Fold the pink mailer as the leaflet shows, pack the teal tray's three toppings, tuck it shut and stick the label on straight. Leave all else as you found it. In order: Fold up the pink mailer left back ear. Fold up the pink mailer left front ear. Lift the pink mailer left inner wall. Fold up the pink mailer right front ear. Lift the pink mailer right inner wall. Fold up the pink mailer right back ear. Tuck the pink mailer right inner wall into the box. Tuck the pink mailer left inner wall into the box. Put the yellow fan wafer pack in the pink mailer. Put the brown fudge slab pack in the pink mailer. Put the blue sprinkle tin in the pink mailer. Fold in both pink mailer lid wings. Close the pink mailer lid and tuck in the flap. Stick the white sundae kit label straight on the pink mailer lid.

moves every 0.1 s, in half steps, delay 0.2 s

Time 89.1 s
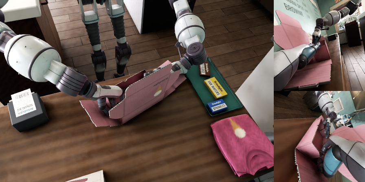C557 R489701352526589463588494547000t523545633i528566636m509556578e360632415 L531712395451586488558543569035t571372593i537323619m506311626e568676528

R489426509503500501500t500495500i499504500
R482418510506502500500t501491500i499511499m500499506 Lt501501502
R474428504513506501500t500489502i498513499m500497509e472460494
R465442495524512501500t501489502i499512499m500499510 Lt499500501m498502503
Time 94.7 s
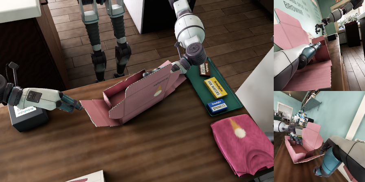C557 R446676343548586518585459467035t521520653i522596655m509554592e334618427 L530712395451587489558542569035t572372592i537323619m506309625e568675527

R500532496504506498500 Lm498503503
R501534497504506498500 Lm498502502
R499534498506506498500 Lm498502503
R503530503506506500500
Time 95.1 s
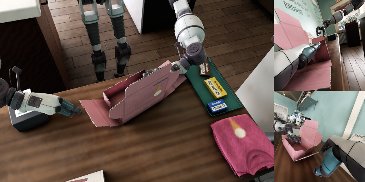C557 R446682342550585518583459461035t521520653i522596655m509554592e334621428 L530712395451587489558542569035t572372592i537323619m507310625e568675527

R515522509504506500500 Lt499501501m497503503
R523518514504506500500 Lm497501501
R526518515504506500500 Lm497501501
R526508515499502503500e497492497 Lm497503503
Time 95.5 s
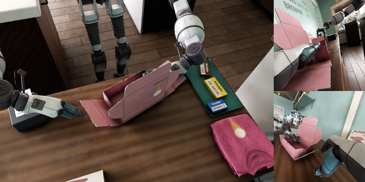C557 R448687345552583519581460456035t521520653i522596655m509554592e335624430 L530712395451587489558542569035t571372592i537323619m507310625e568675527

R529490518490496508500 Lt502501502
R534476520483488511500 Lt503501502
R542472522480478508500 Lt498500502
R543474519479470507500 Lt499501502
